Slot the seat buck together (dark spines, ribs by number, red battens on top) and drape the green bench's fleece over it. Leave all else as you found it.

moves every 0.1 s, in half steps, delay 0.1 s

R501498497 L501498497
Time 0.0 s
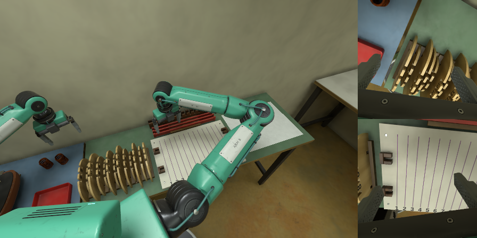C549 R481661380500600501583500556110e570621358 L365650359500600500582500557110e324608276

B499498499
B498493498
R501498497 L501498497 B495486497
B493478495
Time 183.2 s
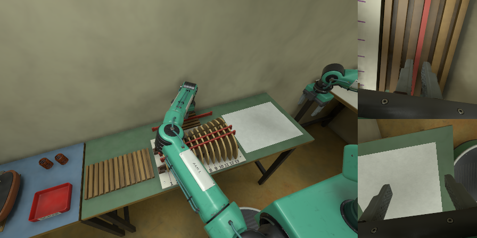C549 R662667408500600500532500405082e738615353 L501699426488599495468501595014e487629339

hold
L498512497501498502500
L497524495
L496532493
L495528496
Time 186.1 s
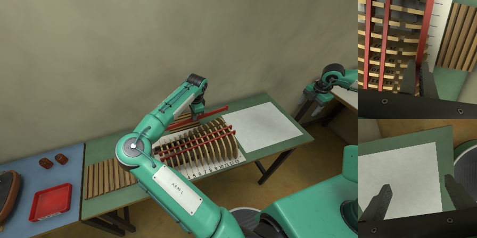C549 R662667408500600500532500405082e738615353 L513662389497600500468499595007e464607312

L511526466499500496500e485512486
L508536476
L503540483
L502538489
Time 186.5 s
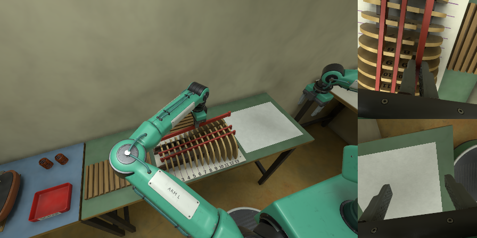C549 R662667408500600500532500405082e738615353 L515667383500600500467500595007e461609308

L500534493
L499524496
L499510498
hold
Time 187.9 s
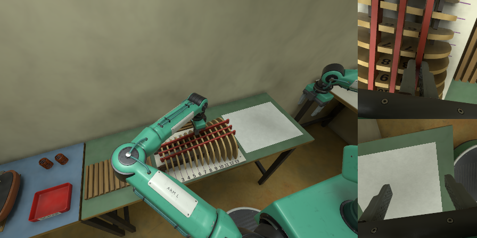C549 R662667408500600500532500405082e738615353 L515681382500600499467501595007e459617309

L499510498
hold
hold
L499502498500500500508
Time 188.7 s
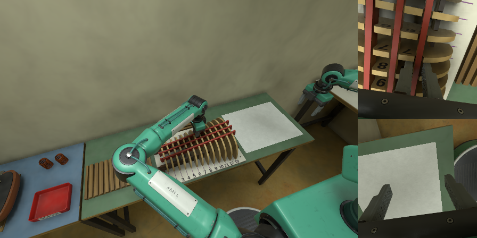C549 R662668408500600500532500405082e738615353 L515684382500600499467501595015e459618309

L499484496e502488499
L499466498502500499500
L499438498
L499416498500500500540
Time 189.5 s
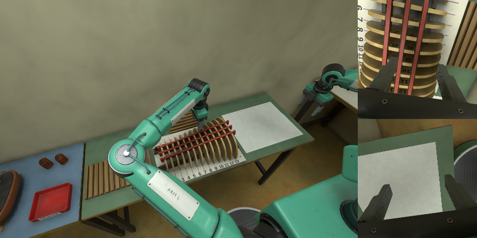C549 R662667408500600500532500405082e738615353 L517659382501600500467501595072e461608307

L589468500500506500500
L602506501500508500500
L607532500500508500500e552498559
L607538500502508499500e556500558
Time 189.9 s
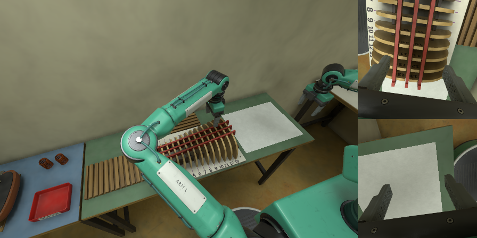C549 R662667408500600500532500405082e738615353 L536654383501600499472501596082e469602315

L605540499502508499500
L603542498500508500500
L601542499500508500500
L602542501502506499500
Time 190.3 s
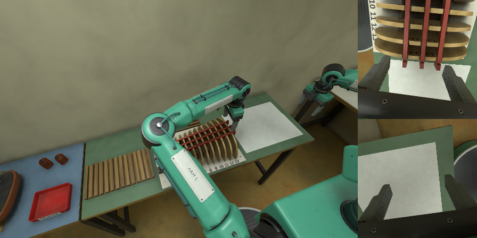C549 R662667408500600500532500405082e738615353 L558663384500600499478501597082e481603327

L601546499502506499500e572514553
R498500497 L594548499502506499500e571516548
R498512497 L575552497500506500500e561522541
R498528497 L557554498
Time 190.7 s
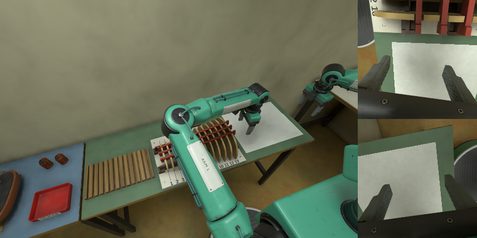C549 R662668408500600500532500405082e738615353 L578673384500600500482500598082e496605338

R499556498e500530510 L539556500502504499500
R498580497 L530558499
R499594496 L521562498
R498594497 L513564498
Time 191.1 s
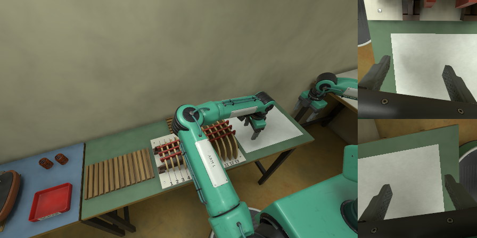C549 R662681408500600500532500405082e738620354 L587685385500600500484500599082e504611344

R498584497 L506566498
R498572497e495528513 L502564496
R501554497e495524511 L501554497
R501538497e494514509 L499540498
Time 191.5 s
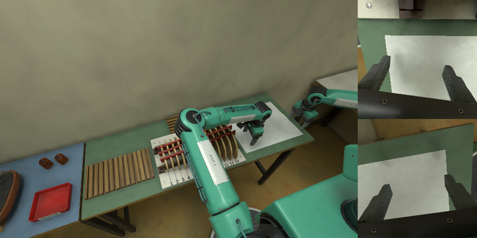C549 R662699408500600500532500405082e738625356 L588699384500600500484500599082e506619347

R501518497e495506506 L499520498
Re496502505
hold
hold
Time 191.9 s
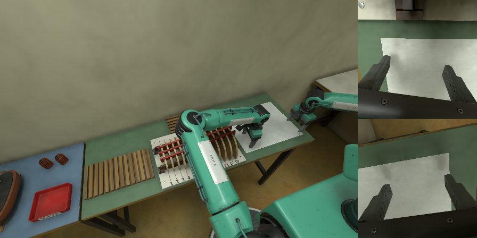C549 R662703408500600500532500405082e738627356 L588703385500600500484500599082e507622348

R499512498 L498514494
R499524498 L498526494500502500500
R499534498500502500500 L498536494
R499532498 L498534497
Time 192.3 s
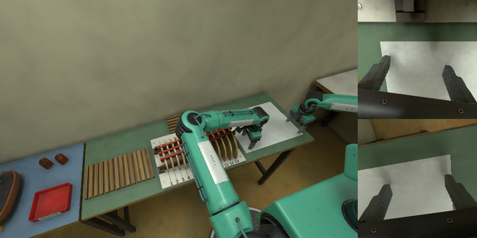C549 R662706408500600500532500405082e737628357 L588707384500600500485500599082e507623348

R499528496 L498530497
R498522497 L498522497
R499520496 L498522497
L498522497498500501500
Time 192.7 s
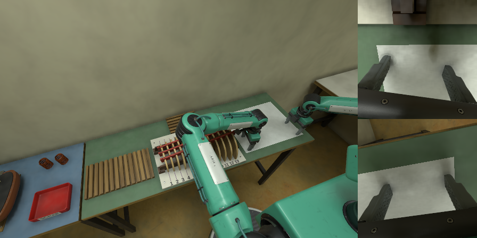C549 R662709408500600501531500405082e736629358 L588710384500600500485500599081e507626348

hold
hold
R501520497500500500490 L498522497499500498490
R501520497500500500490 L498522497499500498490
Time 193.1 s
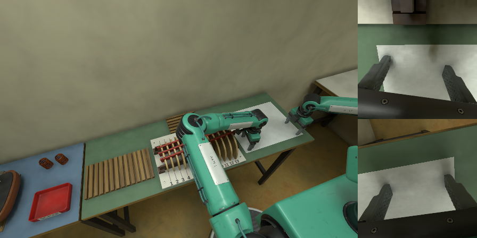C549 R662709408500600501531501405082e736629358 L588710384500600500485500599081e508627349

R501520497500500500490 L498520497500500500490
R501520497500500500490 L498520497498500501490
R501520497500500500490 L498520497498500501490
R501520497500500500490 L498520497500500500490
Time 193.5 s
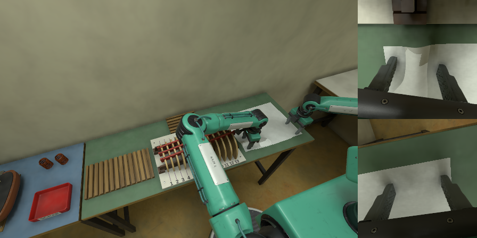C549 R662709408500600500532500405071e736629358 L588710384500600500485500599062e507627349

R502520499500500500490 L498520497500500500490
R502520499500500500490 L496520498500500500490
R502520499500500500490 L496520498500500500490
R502520499499500498490 L497520499500500500490
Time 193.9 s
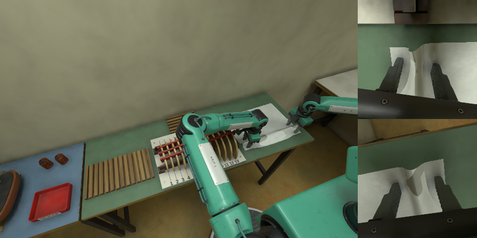C549 R662709408500600500532500405045e736629358 L588710384500600500485500599036e508627349

R502520499499500498490 L497520499500500500490
R503520498500500500490 L496520498500500500490
R504520495500500500490 L496520498498500501490
R503520498499502498490 L496520498498498501490
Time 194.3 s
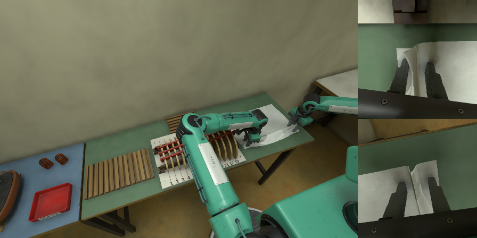C549 R661709408500600501532501405034e736629358 L588710384500600500485500599025e507627349

R503520498499502498490 L496520498500498500491
R503520498500500500490 L496520498500500500492
R503520498500500500491
R503520498499500498492
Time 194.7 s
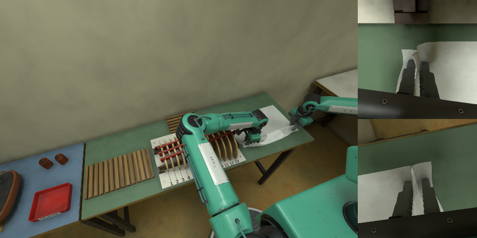C549 R662709408500600501532501405009e736629358 L588710384500600500485500599008e507627349

hold
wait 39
R502518499
R502510499 L496510498
R503498498 L496500498
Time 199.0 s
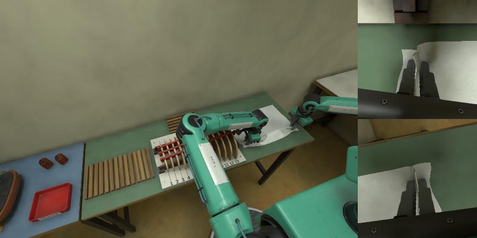C549 R662709408500600500532500405006e736629358 L588710384500600500485500599008e508627349

R503484498500500500495 L496484498e499488498
R501466497 L496468498500500500495e498478497
R497450495 L498452497e497472495
R498450494 L498452494e497474495
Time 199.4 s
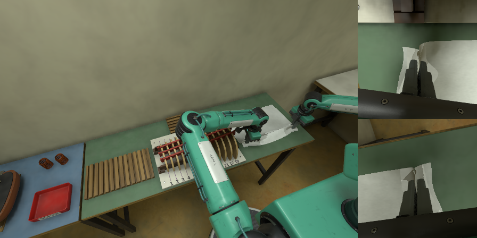C549 R662705408500600500532500405002e737629357 L588706384500600500485500599002e507624348

R499468498 L499468496
R500488500 L499488498
hold
hold
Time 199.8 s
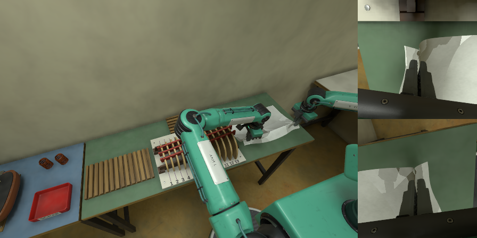C549 R662700408500600500532500405002e738627356 L588701384500600500485500599002e506620347

hold
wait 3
R496500498 L499502498
hold
hold
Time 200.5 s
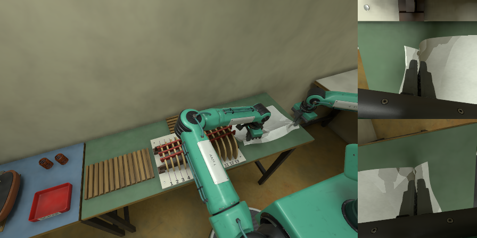C549 R662700408500600500532500405002e738627356 L588701384500600500485500599002e506620347

hold
R497484502 L498484504
R496466508503500501500 L496466508503500501500
R491438516507500503500e496478501 L492436517507500503500
R488414525509500503500 L490414524509500503500
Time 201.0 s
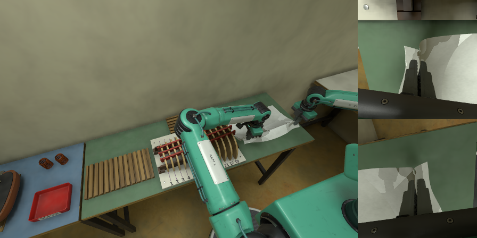C549 R661697409500600501532501405002e738627356 L588698385500600500485500599002e506619347

R486396533511500502500 L489398534511500502500e501446487
R483394538509500503500 L486394541511500502500e505444487
R480396545509500503500 L484396547512500504500
R478402553511500502500 L481400554512500504500
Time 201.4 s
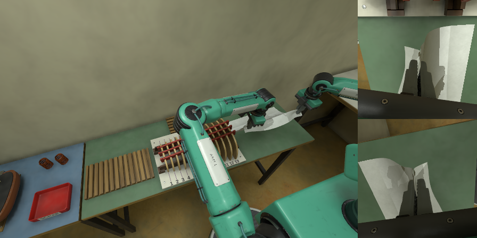C549 R659678416497600508532508405002e736620357 L585678392498600507485492599002e506608344

R476406565512500504500 L478406563511498505500
R475410570512498504500 L475412570509498503500
R473416578509500503500 L472420577511500502500e526474499
R468424582511500502500 L470424581511502502500
